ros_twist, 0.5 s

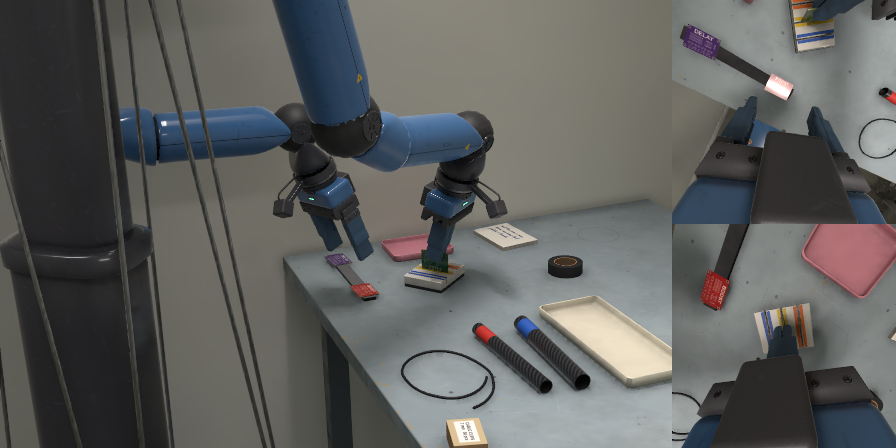R 480 -290 853, 7 29 -96, 97 -23 1, 1. L 376 -172 896, 23 -26 -94, -55 -83 9, 73. Camera -1180 -741 1539, 88 33 -34, 34 -94 -5

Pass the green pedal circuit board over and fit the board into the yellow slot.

right_twist: {linear: {x: -0.002, y: 0.000, z: -0.010}, angular: {x: 0.00, y: 0.00, z: 0.00}}
right_gripper: {position: 0.000}
left_twist: {linear: {x: 0.000, y: 0.000, z: 0.000}, angular: {x: 0.00, y: 0.00, z: 0.00}}
left_gripper: {position: 0.073}
